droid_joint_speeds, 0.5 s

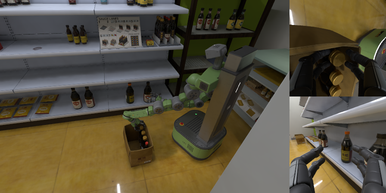R joints -51 7 12 72 86 31 -12, 573 231 407, 91 41 0, 41 -91 0, 74, tips 18 -45 147, 18 45 147, -18 45 147, -18 -44 147. L joints 51 37 24 15 64 -141 71, 371 500 247, -22 -52 -83, -31 -76 56, 39, tips 19 28 146, 18 -27 147, -18 -27 146, -18 28 146. Torso joints 162. Base. Camera -497 1189 1489, 61 -51 -60, -62 -78 3

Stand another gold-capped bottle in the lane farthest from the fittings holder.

[0.00, 0.00, 0.00, 0.00, 0.00, 0.00, 0.00, 0.42, 0.000, 0.000, 0.000, 0.000, 0.000, 0.000, 0.000, 0.000, 0.000, 0.000, 0.000, 0.000, -0.06, -0.79, 0.59, 0.65, -0.25, 0.16, -0.04, 0.69, 0.000, 0.000, 0.000, 0.000, 0.000, 0.000, 0.000, 0.000, 0.000, 0.000, 0.000, 0.000, 0.000, 0.000, 0.000, 0.000]
